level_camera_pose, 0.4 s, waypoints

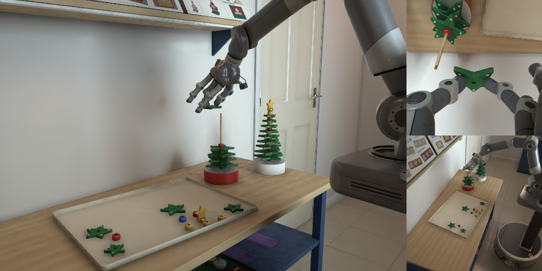R 37 130 1329, -38 83 41, -74 0 -67, 28, tips 0 -25 176, 30 94 176, 0 26 178, -30 94 176. Base. Camera 482, 0 20 98, 100 1 0
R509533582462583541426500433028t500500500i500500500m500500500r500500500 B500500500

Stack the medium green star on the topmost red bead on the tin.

R520531598466583544420500440013t500510497i500498501m500484495r500499501
